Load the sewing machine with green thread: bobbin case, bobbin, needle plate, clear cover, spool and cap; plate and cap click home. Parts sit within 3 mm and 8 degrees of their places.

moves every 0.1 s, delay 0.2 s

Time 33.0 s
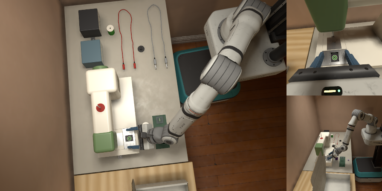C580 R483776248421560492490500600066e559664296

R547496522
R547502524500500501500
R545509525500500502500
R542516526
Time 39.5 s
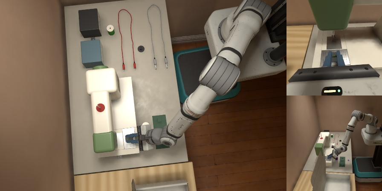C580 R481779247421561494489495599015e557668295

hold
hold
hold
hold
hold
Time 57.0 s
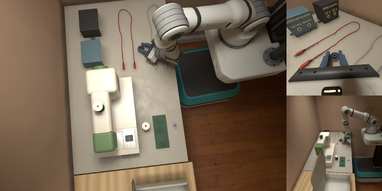C580 R495795370430557542552500586028e521670339

hold
hold
R501500500500501500486
hold
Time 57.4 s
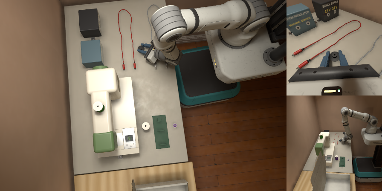C580 R495797370430557542551500586028e520672339

R500500500
hold
hold
R500500500500500500497
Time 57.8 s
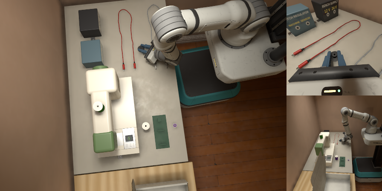C580 R495797370430557543552500585015e520672339

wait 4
R500494500500500500492
R500486499500500500492
R501473495500500500493
R502463490
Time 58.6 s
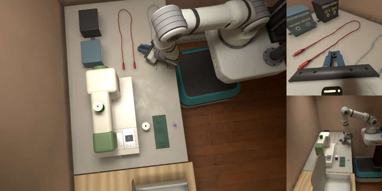C580 R495795370430557543552500585015e521671339

R502455483
R502453478
R501453474
R500454471
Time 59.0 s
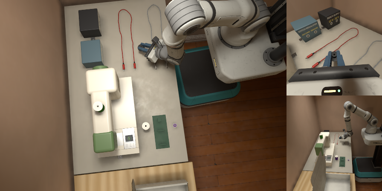C580 R496777363430558543552500585014e535650337

R499455469500499500500
R497457468
R495458467500496500500
R494459465500492500500
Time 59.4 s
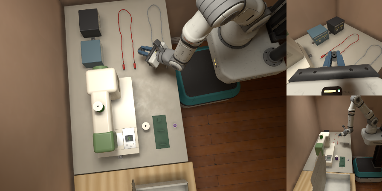C580 R496760351430558542551500586014e549637336

R493461463500489500500
R491462462500488501500
R489463461500487501500
R488465460500486500500
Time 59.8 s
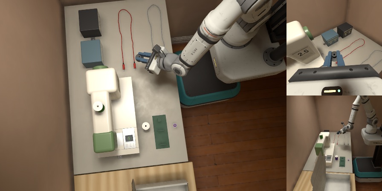C580 R493740334425557532539500592014e569623340

R486466460500486500500
R484468459500487500500
R482470458500487500500
R481472457499487500500
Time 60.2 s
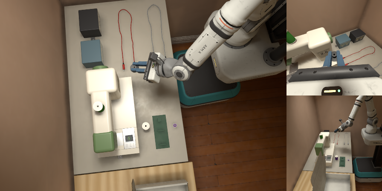C580 R488727319420557518522500598014e576619344

R479474457499487500500
R477476457500487500500
R474480457500487500500
R473483458500489500500
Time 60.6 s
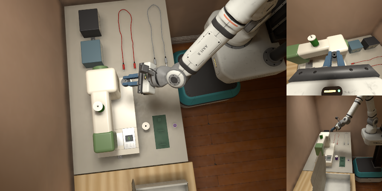C580 R480716301418558503504500600014e578618344

R475489465499493500500
R478494472499496501500
R483498482
R488501489
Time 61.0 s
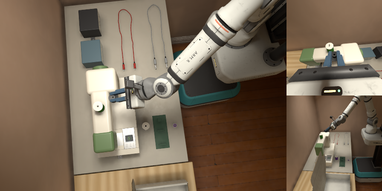C580 R469710284419558492490500600014e574621340

R493501495500500500500
R497502499
hold
hold
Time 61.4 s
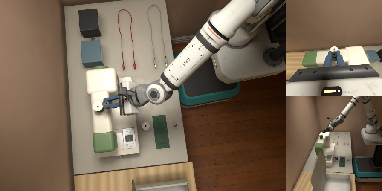C580 R465710280419558491489500599014e570624336

hold
R490500498
R480501497
R478503498
R484503499
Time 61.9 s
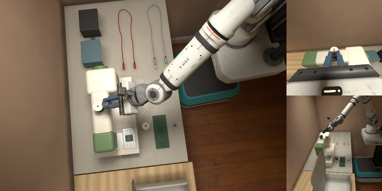C580 R463710280419557491489500599014e569625336

R490502499
R493502499
R496502499
R499502500
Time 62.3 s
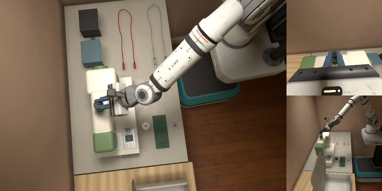C580 R455711279419558491489500599014e563628334

R500503500
R500506500
R500507500
R501507500
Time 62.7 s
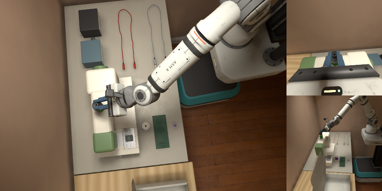C580 R455712279419557491489500599014e563629334

R500506500
R500505500
hold
hold
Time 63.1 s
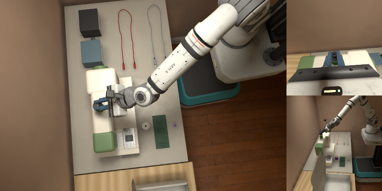C580 R455715279419557491489500599014e562630333

R500505500
R500508500500500498500
R501513500
R501517500501500497500
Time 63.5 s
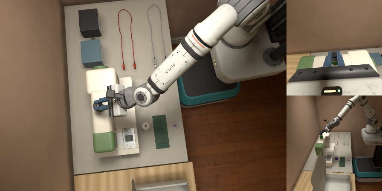C580 R455715279418557491489500599014e561630332

R501519500501499496500
R500520500
hold
R500520500502500495500
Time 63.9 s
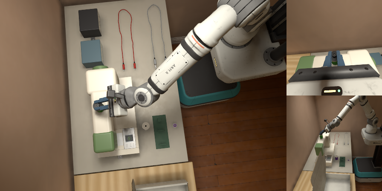C580 R455716279418557491489501599015e561630332

hold
hold
R500516500501500496500
R500512500501500497500
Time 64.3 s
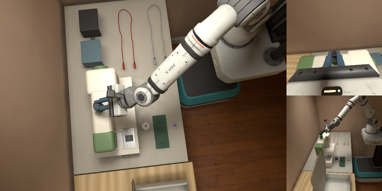C580 R455716279418557491489500599014e561631332

R500507500501500498500
R500502500
R500499500501500499500
R500497499
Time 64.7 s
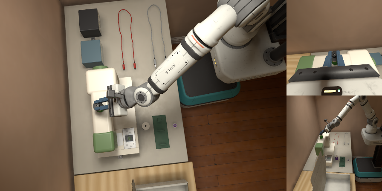C580 R455716279418557491489500599014e561630332

hold
hold
R500497499500499501513
hold
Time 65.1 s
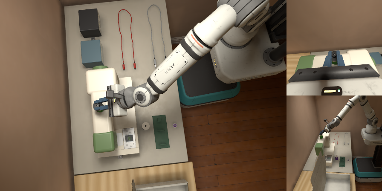C580 R455716279419558492490500599014e562630333

R500498500
hold
R501499501
R505496501
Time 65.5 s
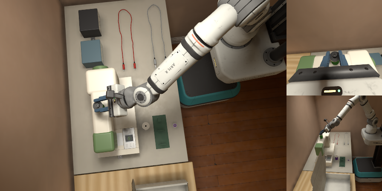C580 R455715279419557491489500599027e562630333

R511492501500500500532
R522486502
R533481503
R540479504
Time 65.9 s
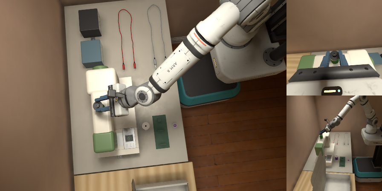C580 R458713279419557491489500599030e566627335

R540481504
R533486504
R524490503
R514495502
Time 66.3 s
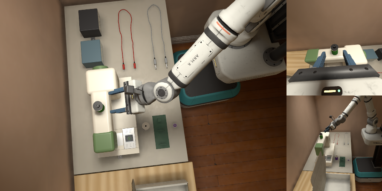C580 R472706281419557491489500599059e575621339

R507498500
hold
hold
hold
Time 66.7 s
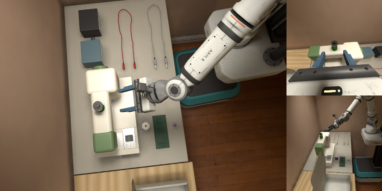C580 R480703282419557491489500599059e581618343

hold
hold
hold
hold
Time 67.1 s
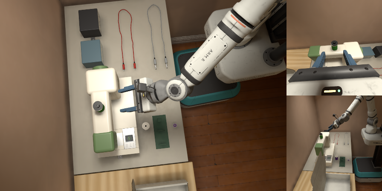C580 R480703281419558491489500599059e581618343

hold
hold
hold
hold
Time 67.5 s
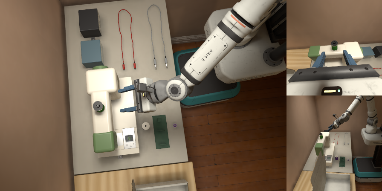C580 R480703281419558491489500599059e581618342

done
